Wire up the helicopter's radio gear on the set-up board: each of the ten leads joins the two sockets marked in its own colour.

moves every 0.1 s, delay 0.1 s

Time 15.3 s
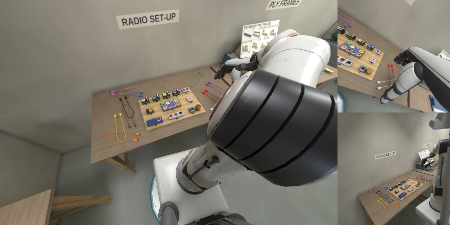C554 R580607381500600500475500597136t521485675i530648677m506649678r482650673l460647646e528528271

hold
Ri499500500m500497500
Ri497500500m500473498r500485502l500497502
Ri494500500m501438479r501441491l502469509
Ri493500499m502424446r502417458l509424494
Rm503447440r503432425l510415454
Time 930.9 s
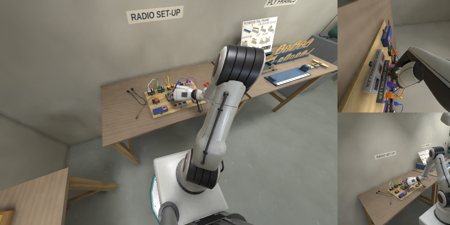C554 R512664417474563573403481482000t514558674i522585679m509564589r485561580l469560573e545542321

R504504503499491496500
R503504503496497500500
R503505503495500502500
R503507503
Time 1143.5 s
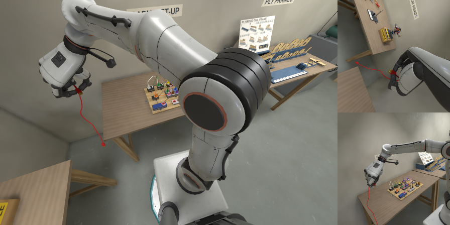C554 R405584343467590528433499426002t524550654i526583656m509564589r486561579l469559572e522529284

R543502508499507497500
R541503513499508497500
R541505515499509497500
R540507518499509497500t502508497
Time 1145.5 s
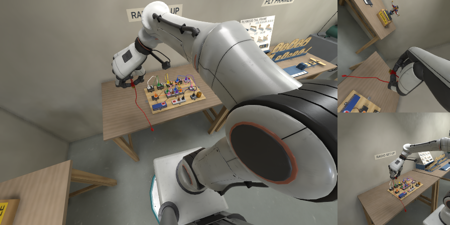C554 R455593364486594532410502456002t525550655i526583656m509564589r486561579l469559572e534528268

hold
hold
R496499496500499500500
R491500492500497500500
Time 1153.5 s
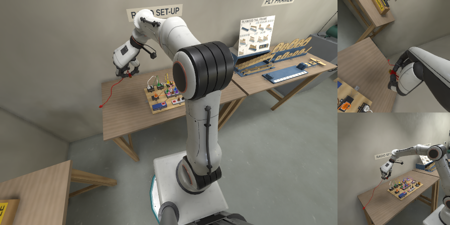C554 R440605401487594530411503455002t525550655i526583656m509564589r486561579l469559572e518535306

R520505497498502499500
R529509495498503498500
R533513493497503497500
R534519491495503497500
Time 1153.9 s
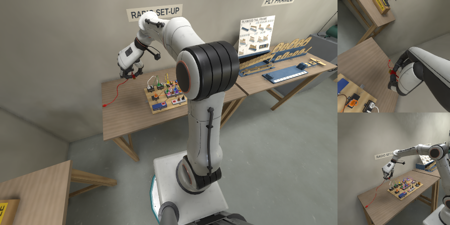C554 R448608400490595528410503457002t525550655i526583656m509564589r486561579l469559572e520534304

R532522491494502497500
R529525491493502496500
R526527491493502496500
R524529490493502496500
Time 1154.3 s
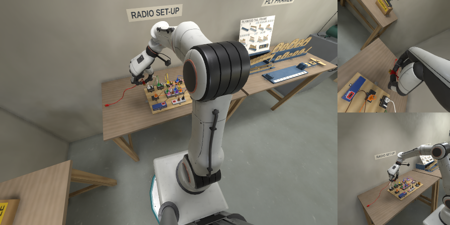C554 R463620395496598519408504461002t525550655i526583656m509564589r486561579l469559572e523533304

R522531490492502496500
R520532491492501497500
R519534491492501498500
R517534492492501498500
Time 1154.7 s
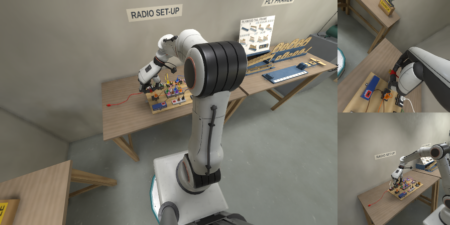C554 R472634391501600508407503462002t525550655i526583656m509564589r486561579l469559572e524535309

R515535493492501497500
R513537494491501497500
R511538495491501498500
R509535496493502499500
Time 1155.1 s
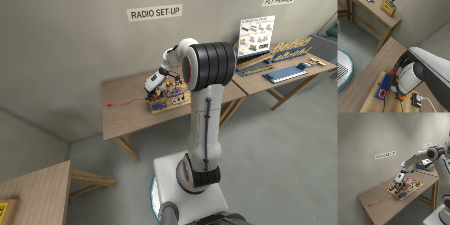C554 R478649388504600496407502463002t525550655i526583656m509564589r486561579l469559572e523539317

R507532497494502499500
R505524497495501499500
R504517498497501499500
R503508499499501499500
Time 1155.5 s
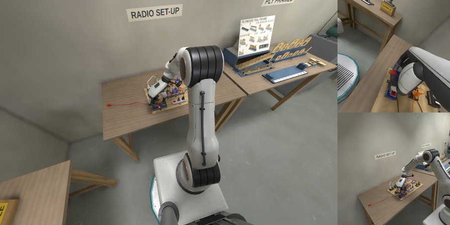C554 R481663386505599485406499465002t525550655i526583656m509564589r486561579l469559572e522545326

hold
hold
hold
hold
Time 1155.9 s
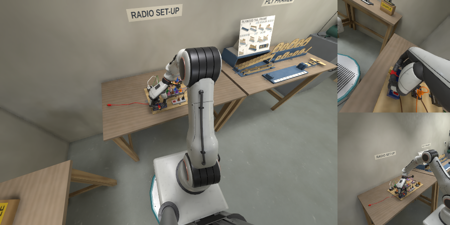C554 R482665386506598484406500466002t525550655i526583656m509564589r486561579l469559572e522546328

hold
R500499499
hold
R500499500
R500499500
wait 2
R500505498t500507496
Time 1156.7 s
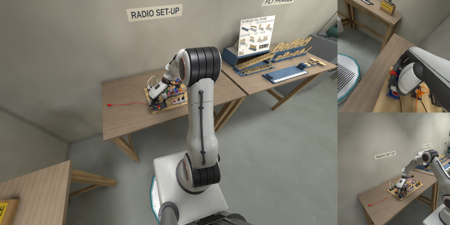C554 R481665386506598484406500466002t525550655i526583656m509564589r486561579l469559572e522546327

R500510498t500507497
R500511498t501506497i501494497
R501508499i501494498
R501505499
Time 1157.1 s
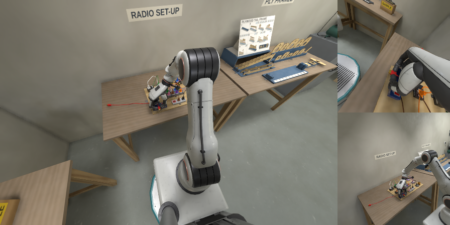C554 R481669385506598483406500466002t524550654i526583656m509564589r486561579l469559572e522547329

R501504499
R501505499
R500504500
R500502500
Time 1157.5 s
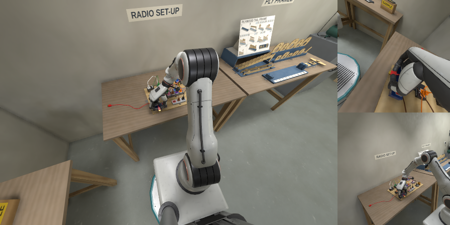C554 R481671385506598484406500466002t525550654i525583657m509564589r486561579l469559572e522548330

R500502500
Rt500505498
hold
hold
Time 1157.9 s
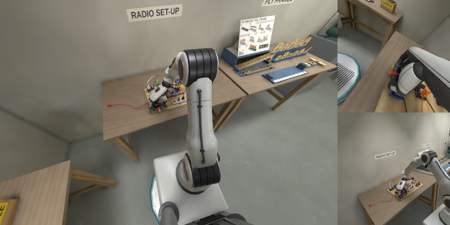C554 R481671386506599484406500466002t525550654i526583657m509564589r486561579l469559572e522548330

hold
R501501500t500511496i502489494m500500502r500499501l501500501
Rt501518492i503482490r500499502l501500502
R501499500t502522489i505479487m500500501r500500501l500500501
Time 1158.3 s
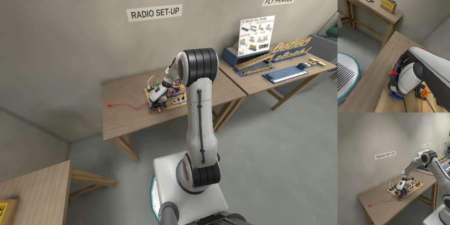C554 R481671386506599484406500466002t525550654i526583656m509564590r486561580l469559573e522548330

R501495499t502522489m500500499r499500499
R502488497i504479487l500500499
R503481495
R502476496501500501500
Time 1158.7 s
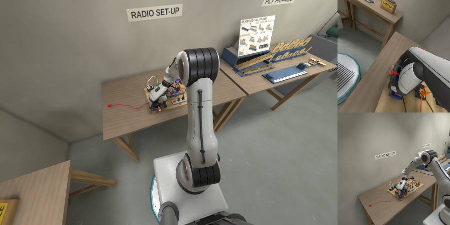C554 R482668385506599484406500466001t524551654i527583656m509564590r485561580l468559573e522546327

R502473499503500502500
R503473503508500503500
R505475504514500505500
R507481505518500507500
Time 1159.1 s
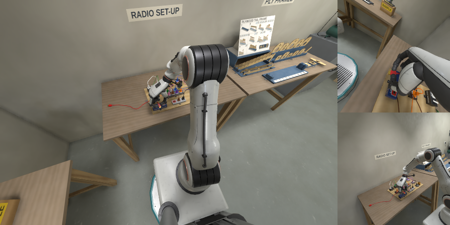C554 R483657386502600494406500466001t524551654i530583656m509564590r485560580l468559573e525539317

R508487506519500509500
R508493507519500509500
R507497507519500507500
R506500506517500507500t504522489i500478486m500500499r500501499
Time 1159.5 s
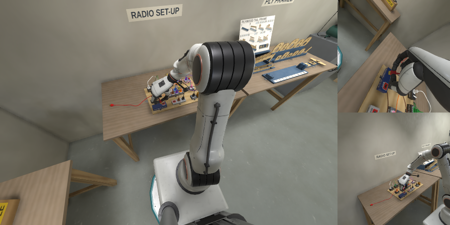C554 R485652390491598519406498466001t524551654i530583656m509564590r485560580l468559573e528534307

R506502506516500507500
R506503506516500506500
R506505506515500506500
R505506505514500506500
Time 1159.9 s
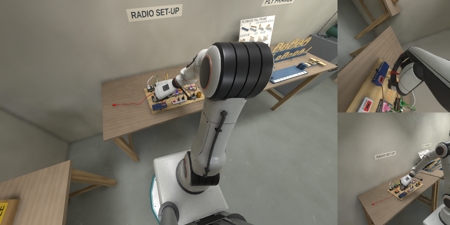C554 R487653395480587545406497466001t524551654i527583656m509564589r485561580l468559573e531532301

R505508505514500506500
R504511504513500505500
R504513503510500504500
R502514502507500502500
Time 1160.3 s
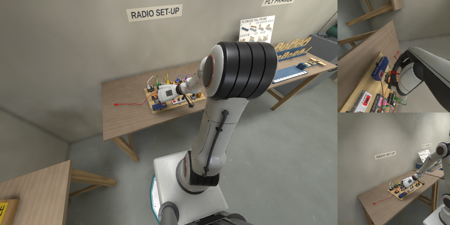C554 R488657399474575561406495465001t524551654i527583656m509564589r485561580l468559573e533533304

R501514501
R501509500501500500500
hold
hold
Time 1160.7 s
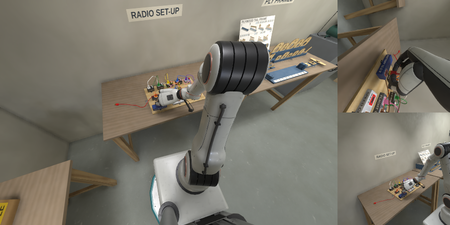C554 R489661400473571565406496465001t524551654i527583656m509564589r485561580l468559573e533534307

hold
hold
hold
Rt505522490i503478487
hold
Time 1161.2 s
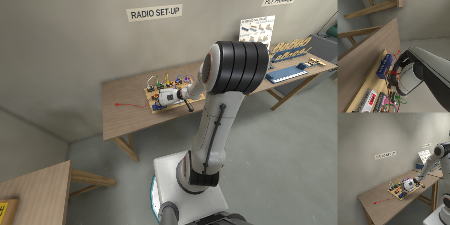C554 R489661400473571565406496465001t524551654i527583656m509564589r485561580l468559573e533534307

R500500499500501502500
R501504500500503507500
R502508501501504511500
R502507501501503508500
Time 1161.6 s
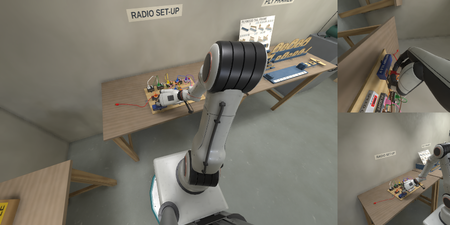C554 R489663400469568566406487469001t525551654i527583656m509564589r485561580l468559573e534536311

R501504500
R500503498
R500504499
hold
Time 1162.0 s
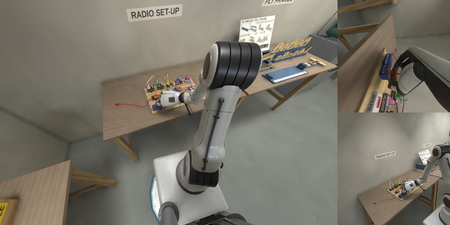C554 R489664400468567567406485470001t524551654i527583656m509564589r485561580l468559573e535537313

hold
hold
R501500499
R501498500
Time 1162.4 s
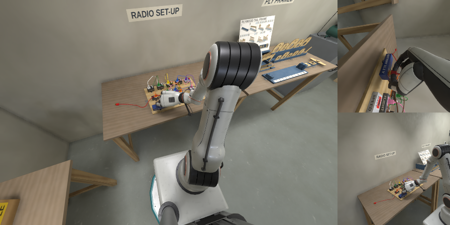C554 R489664400468567567406485470001t524551654i527583656m509564589r485561580l468559573e535537313

R501496500
R500495500
hold
R499500500
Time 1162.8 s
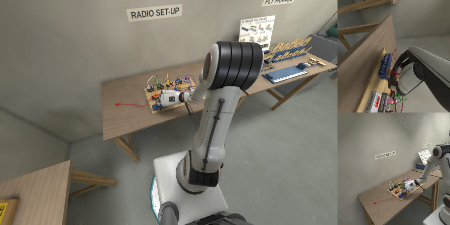C554 R489663400468567567406485470001t525551654i527583656m509564589r485561580l468559573e535536312

R499502500
R500502499
R501503499
R501504499
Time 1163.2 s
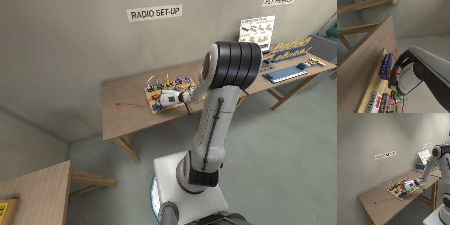C554 R489664400468567567406485470001t525551654i527583656m509564589r485561580l468559573e535537313

hold
hold
R501500500
R501498500t506521490i504477486
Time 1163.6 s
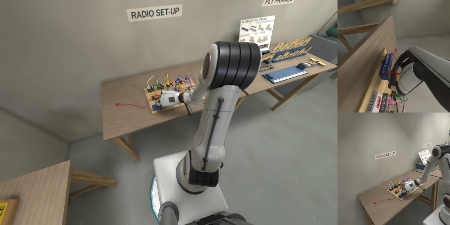C554 R489664400468567566406485470001t524551654i527583656m509564589r485561580l468559573e535537313

R501496500
R501495499
R502497498
R503500497
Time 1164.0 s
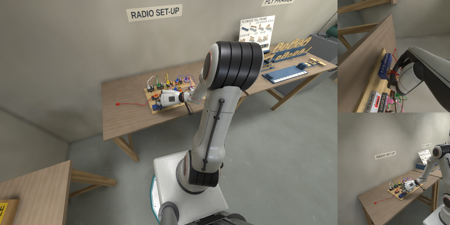C554 R489663400468567567406485470001t527551654i526582656m509564589r485561580l468559573e535536312

R502501498
R501502499
R500504499
R500504499
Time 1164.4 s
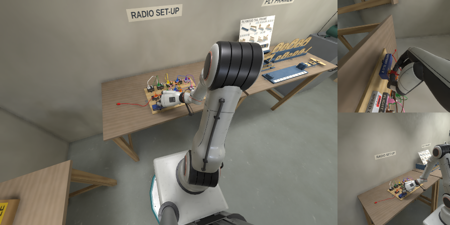C554 R490664400468567567406485469001t527551654i526582656m509564589r485561580l468559573e535537313

R500504499
hold
hold
R501501500
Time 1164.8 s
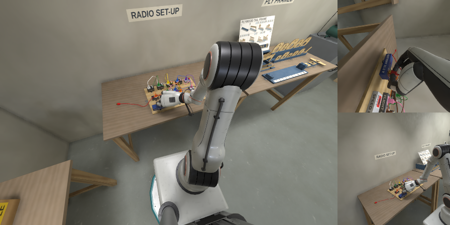C554 R489664400468567567406485470001t526551654i526583656m509564589r485561580l468559573e535537313

R501499500
R500497500501500498500
R500496501502500497500t502521490
R500496500
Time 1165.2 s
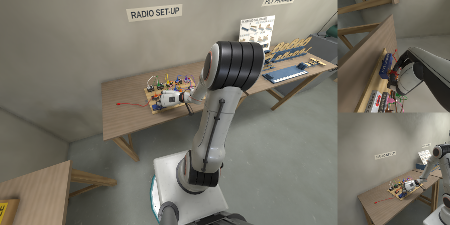C554 R490663400470567567406488469001t527551654i526582656m509564589r485561580l468559573e535536311

hold
hold
hold
R499500499503499496500
R498500498507498492500
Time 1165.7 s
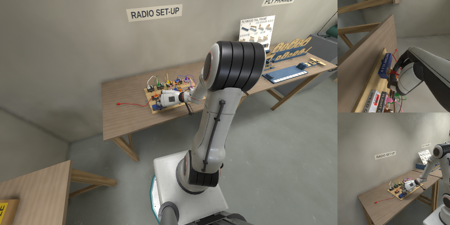C554 R490663400470567568406488469001t527551654i526582656m509564589r485561580l468559573e535536311

R498500497508498491500
R499500498506499492500
R499500498503499495500
R500499499
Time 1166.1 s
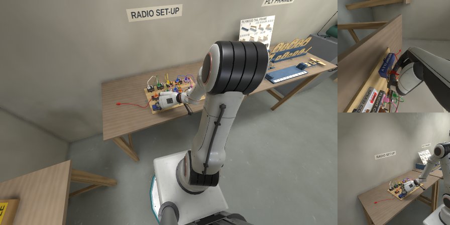C554 R489663400477563574406504466001t527551654i526582656m509564589r485561580l468559573e532534306

hold
hold
hold
Rt501521490i505478486
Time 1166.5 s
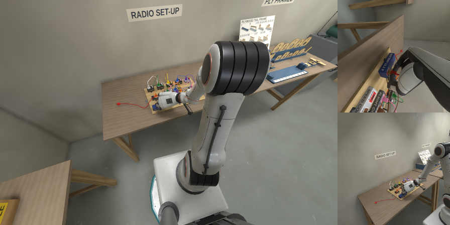C554 R489663400477563574406505466001t527551654i526582656m509564589r485561580l468559573e532534306

R500500499501501500500
R500501499501502500500
R500502499500502500500
hold
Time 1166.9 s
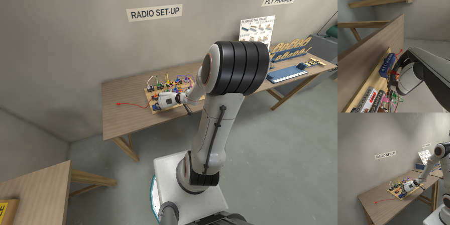C554 R489663400478563575405505468001t526551654i526582656m509564589r485561580l468559573e532534306

R500501499500501500500
R501502499
R501502499
hold
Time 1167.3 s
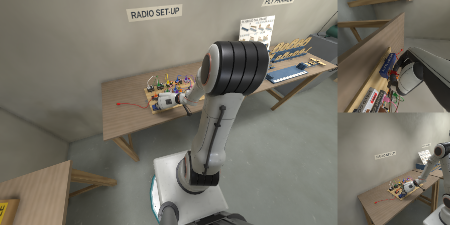C554 R489664400479563575405505469001t526551654i526582656m509564589r485561580l468559573e532534306

hold
hold
hold
R500501500501504500500
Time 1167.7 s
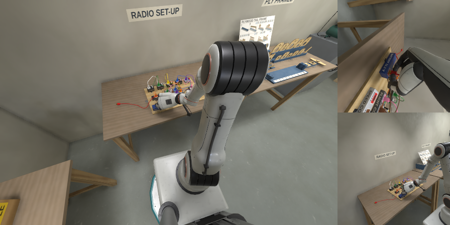C554 R489664400479563575405505469001t526551654i526582656m509564589r485561580l468559573e532534306

R499501500502506501500
R500501499503497500500
R501501499503489499500
R501502500501497502500
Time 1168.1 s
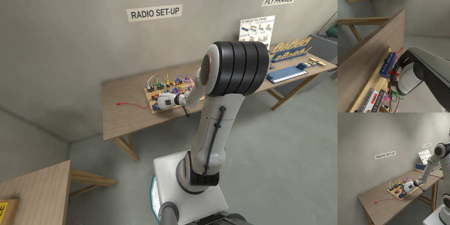C554 R489664400478561576405506468001t525551654i526582656m509564589r485561580l468559573e532534307

R500502500498507505500
R500502500497503502500
R501502500497494498500
R501502500500496498500
